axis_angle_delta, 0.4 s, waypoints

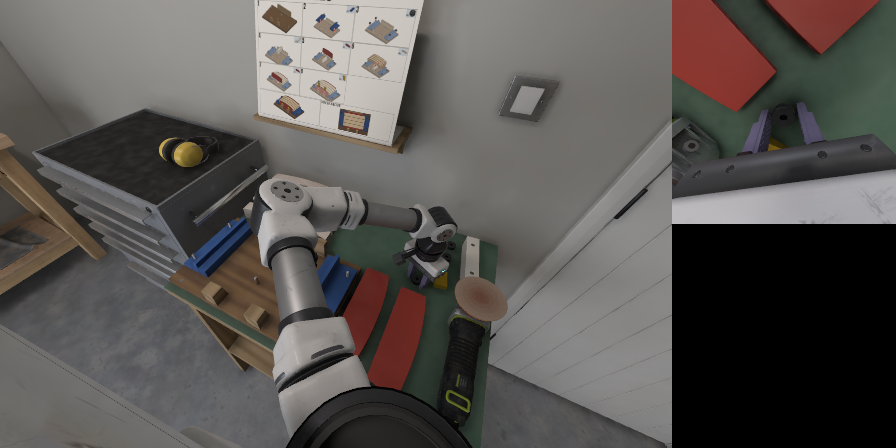R 726 -27 15, 0 0 -100, 57 82 0, 36. Base. Head 22 45. Camera 245 31 662, 66 27 -71, 37 -93 0

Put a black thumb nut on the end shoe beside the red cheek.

position: 0.0 0.0 0.0; gripper: 0.0
base: 0.0 0.0 0.0
head: -0.1 0.0
